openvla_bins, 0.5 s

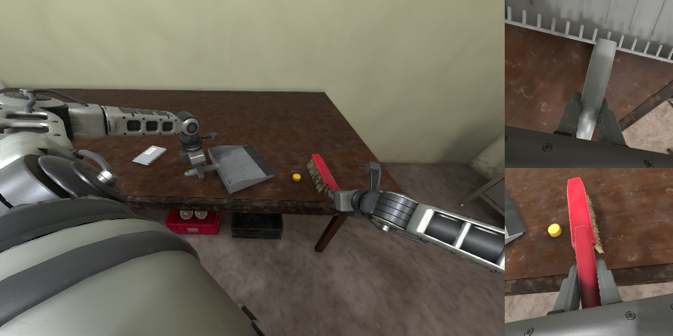R 268 81 537, -4 -1 100, 100 -4 4, 22. L -204 18 656, -2 74 68, 47 61 -64, 22. Camera 507, 0 -73 -68

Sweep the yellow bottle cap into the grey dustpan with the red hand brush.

118 138 119 128 125 125 0 156 113 148 127 179 177 0
